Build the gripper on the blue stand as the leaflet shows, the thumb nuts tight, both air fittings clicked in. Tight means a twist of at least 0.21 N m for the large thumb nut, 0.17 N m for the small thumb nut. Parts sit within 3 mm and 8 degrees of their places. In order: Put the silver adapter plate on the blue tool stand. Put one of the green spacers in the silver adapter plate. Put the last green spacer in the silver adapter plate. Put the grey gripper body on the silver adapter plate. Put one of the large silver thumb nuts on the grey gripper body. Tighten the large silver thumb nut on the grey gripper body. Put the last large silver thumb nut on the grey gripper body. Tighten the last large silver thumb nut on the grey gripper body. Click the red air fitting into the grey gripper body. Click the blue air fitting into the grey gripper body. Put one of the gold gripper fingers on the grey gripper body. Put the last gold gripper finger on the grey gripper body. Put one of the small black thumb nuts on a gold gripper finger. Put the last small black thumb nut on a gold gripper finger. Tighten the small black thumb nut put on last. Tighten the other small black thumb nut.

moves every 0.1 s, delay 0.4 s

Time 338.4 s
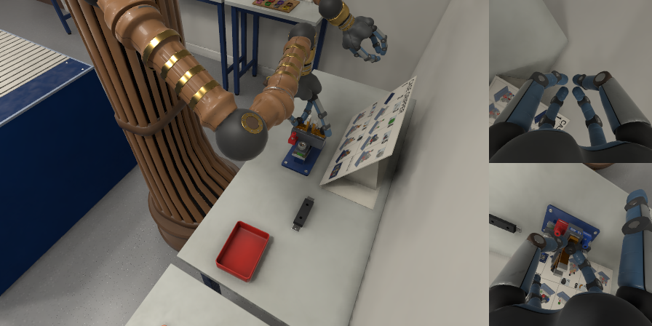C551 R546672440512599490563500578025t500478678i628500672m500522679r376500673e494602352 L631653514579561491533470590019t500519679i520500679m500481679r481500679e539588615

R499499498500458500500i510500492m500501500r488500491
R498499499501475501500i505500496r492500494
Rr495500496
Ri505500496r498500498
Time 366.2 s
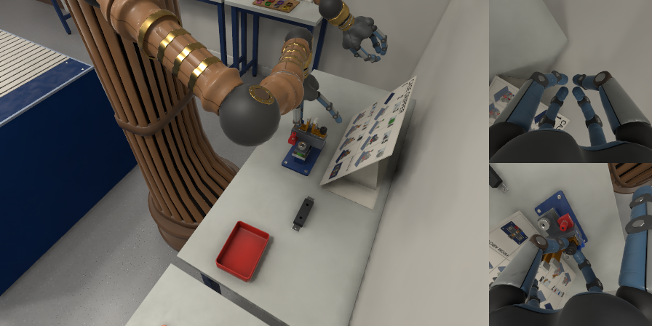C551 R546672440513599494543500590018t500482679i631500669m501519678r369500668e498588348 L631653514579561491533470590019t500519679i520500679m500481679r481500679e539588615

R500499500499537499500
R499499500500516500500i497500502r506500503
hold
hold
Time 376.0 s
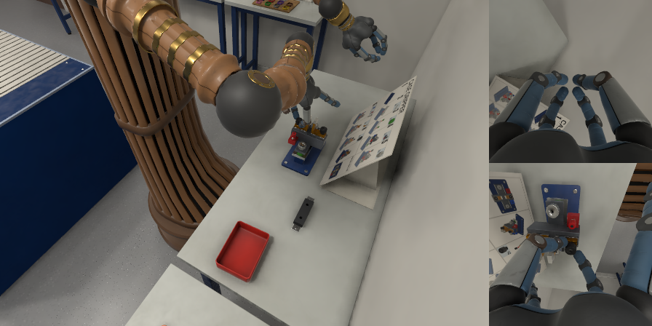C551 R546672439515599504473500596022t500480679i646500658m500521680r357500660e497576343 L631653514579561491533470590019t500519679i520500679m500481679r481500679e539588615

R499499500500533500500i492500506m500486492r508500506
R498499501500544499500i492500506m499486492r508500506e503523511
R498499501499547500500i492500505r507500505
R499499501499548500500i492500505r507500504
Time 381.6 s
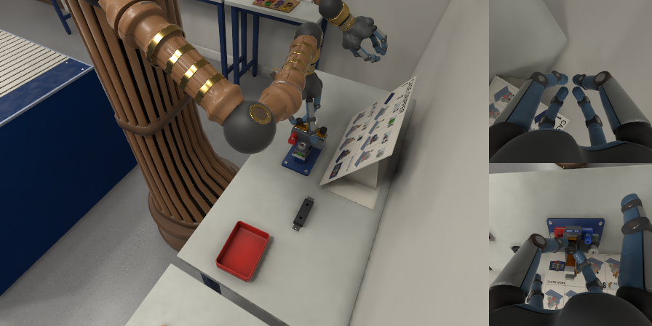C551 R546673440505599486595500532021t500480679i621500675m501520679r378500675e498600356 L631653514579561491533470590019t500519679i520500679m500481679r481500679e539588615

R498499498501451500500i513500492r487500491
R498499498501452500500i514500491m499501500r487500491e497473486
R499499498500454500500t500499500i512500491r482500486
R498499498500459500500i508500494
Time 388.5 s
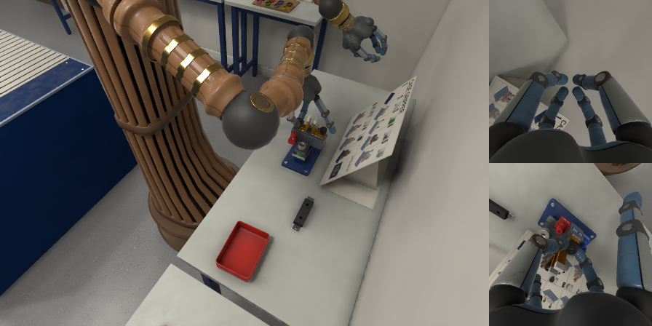C551 R547673439512599491560500580016t500482677i624500674m504518678r377500674e498591350 L631653514579561491533470590019t500519679i520500679m500481679r481500679e539588615

R498498500500521500500t504529479m485459466r502500501
R498498500500523500500t504529479
R498498500500513500500t504529479
Rt504529479
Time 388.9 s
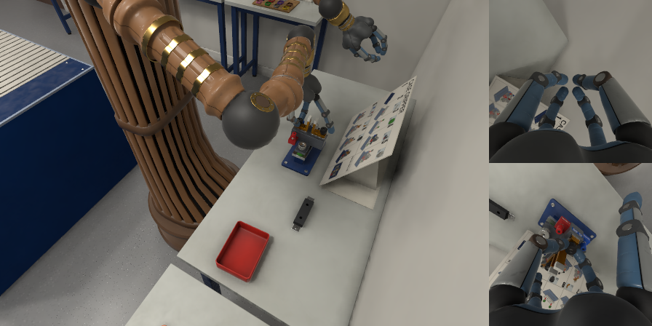C551 R547673439512599491562500579016t500482677i624500674m503518678r383500676e498591350 L631653514579561491533470590019t500519679i520500679m500481679r481500679e539588615

Rt504529479m484459466
Rt504529479
R499497499500508500500t504529479
R499497499500521500500t505529479
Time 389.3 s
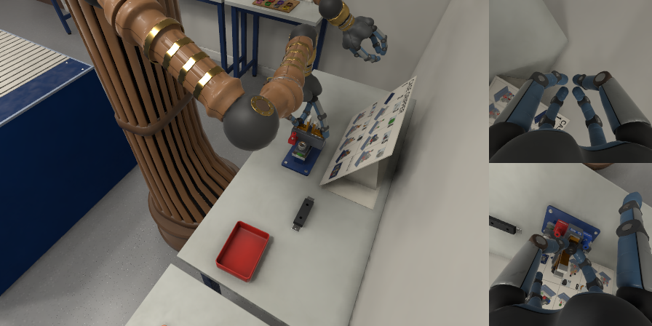C551 R547673439509599488578500562016t500482677i624500674m503518678r384500677e498595352 L631653514579561491533470590019t500519679i520500679m500481679r481500679e539588615

R498498500500523500500t505529479e501510508
R498498500500513500500t505529479m483459466
Rt505529479
Rt505529479
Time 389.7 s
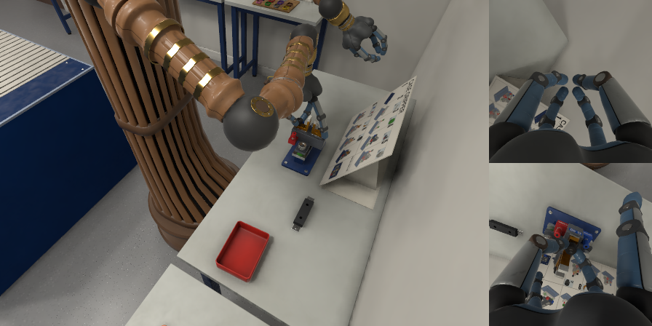C551 R547673439508599487586500551016t500482677i624500674m503518678r384500677e498597354 L631653514579561491533470590019t500519679i520500679m500481679r481500679e539588615

Rt505529479
R498498500500499499500t502516491i503500498m490476485
R498498500500495499500t500499500i501500500m500499500
R498498500500494500500m500501500
R498498501500495500500t500499499m500501499
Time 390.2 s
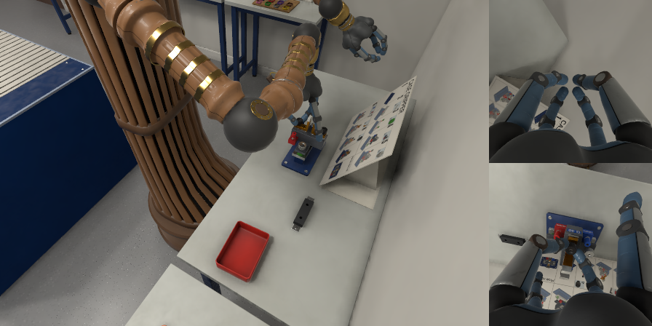C551 R546673439506599486591500542016t500482677i624500674m503518678r384500677e498598354 L631653514579561491533470590019t500519679i520500679m500481679r481500679e539588615

R498499501500497500500t500499499m499501499
R498499500t500498499m499502499r498500499
R498493499t500498500i501500500m499503500r496500498
R499482499
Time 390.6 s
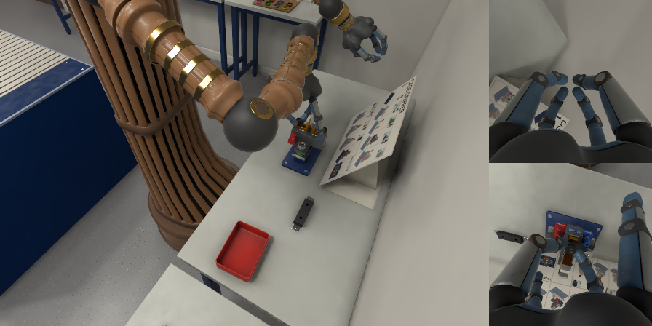C551 R546672439507599487587500549021t500480678i624500674m504520679r384500677e498597354 L631653514579561491533470590019t500519679i520500679m500481679r481500679e539588615

R498471495499500498500i506500496r491500496
R497463487499500495500t500499501i508500495m498501501r484500491e499480488
R497460477499501492500t500498501i516500489m498501501r484500490e491477478
R496461468498501490500i511500492r485500490e484477473
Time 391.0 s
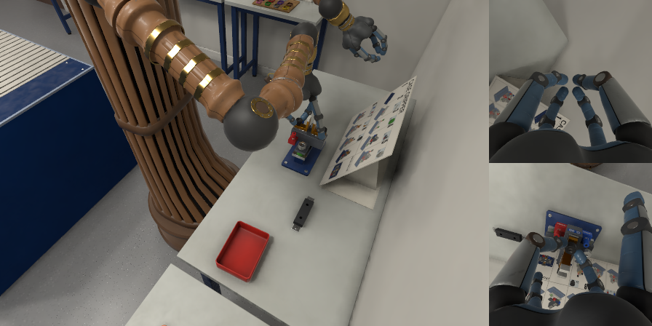C551 R546670440508599487586500550025t500478678i626500673m503522678r382500676e499595353 L631653514579561491533470590019t500519679i520500679m500481679r481500679e539588615

R496464463497501488500i508500494m499501500r487500490e478478470
R497467461497501487500i508500493e474478469
R500471458497501486500i507500493r495500495
R505476456497501486500r497500497
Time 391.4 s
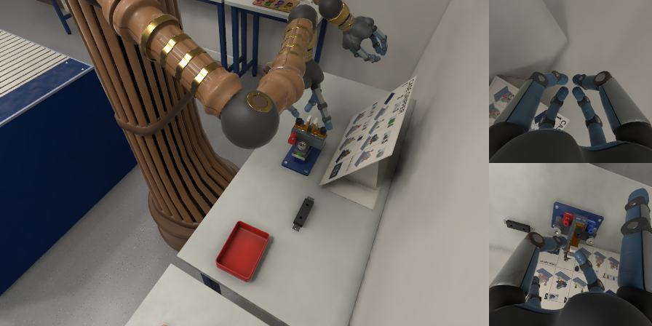C551 R546655433517598485586493550028t500476678i635500667m501524679r366500667e494586344 L631653514579561491533471590019t500519679i520500679m500481679r481500679e539588615

R509482454497501485500i505500496
R513489453497501485500e458490473
R516495452497501485500e457493476
R518500453497501485500i504500496e457500480
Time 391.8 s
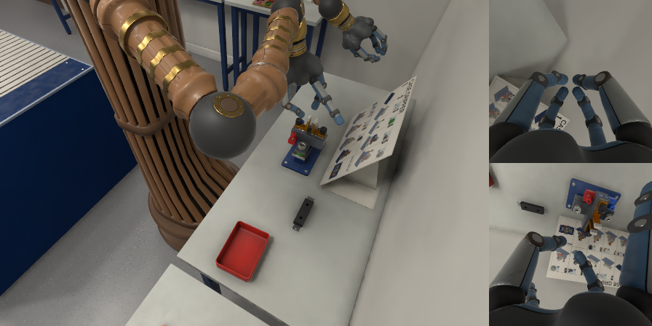C551 R546641415536591481584477549029t500476679i641500662m500525679r356500659e480578330 L631653514579561491533470590019t500519679i520500679m500481679r481500679e539588615

R520503454497501485500e459507485
R522505455497501485500e461508487
R521507457498501487500i504500496
R519507460498500489500
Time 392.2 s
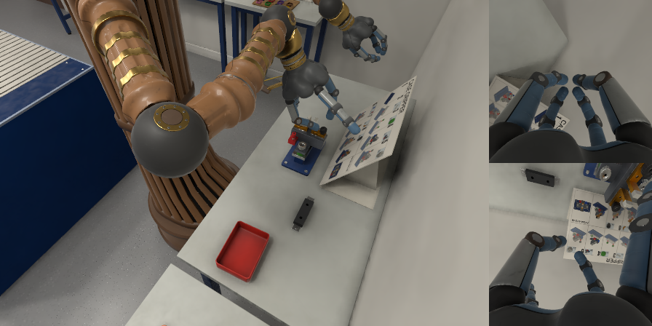C551 R554636394554581476578462550030t500476679i644500660m500525679r354500658e461576320 L631653514579561491533470590019t500519679i520500679m500481679r481500679e539588615

R517506466498500491500
R513504474499500493500
R508502484500500496500e492503499
R503501492e498500500
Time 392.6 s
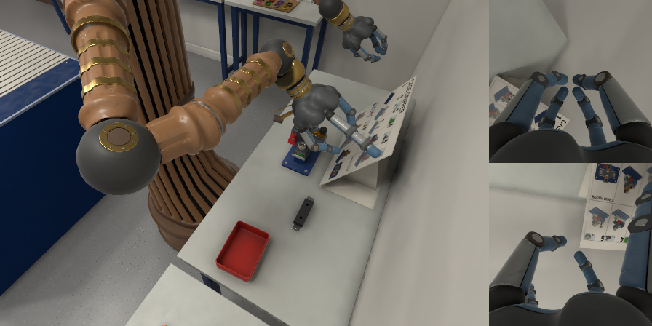C551 R564638375568568472570450550030t500476679i643500661m500525679r354500658e446579316 L631653514579561491533470590019t500519679i520500679m500481679r481500679e539588615

R500500499500500499500e501500500
hold
hold
hold
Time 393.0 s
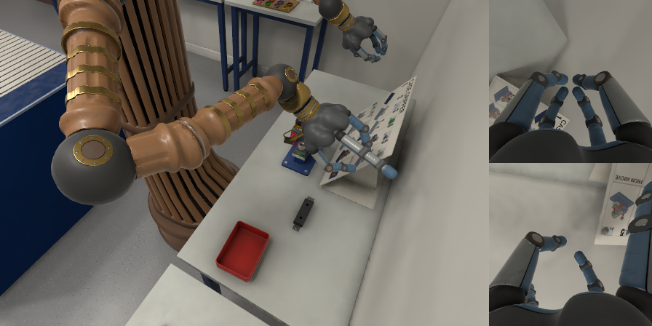C551 R569640365573562471566445551030t500476679i643500660m500525679r354500658e441581315 L631653514579561491533470590019t500519679i520500679m500481679r481500679e539588615

hold
R500501500
hold
hold
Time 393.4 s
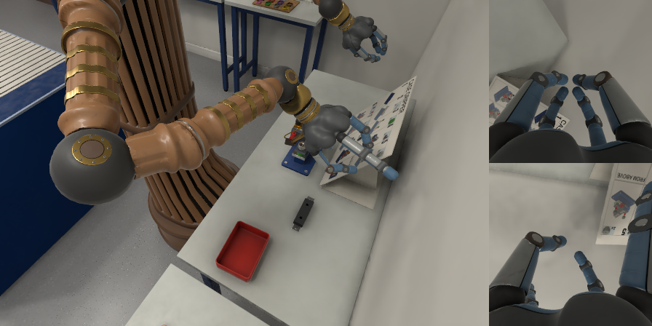C551 R569640365574561471566445551030t500476679i643500660m500525679r354500658e441581315 L631653514579561491533470590019t500519679i520500679m500481679r481500679e539588615

hold
R498499500
hold
hold
hold
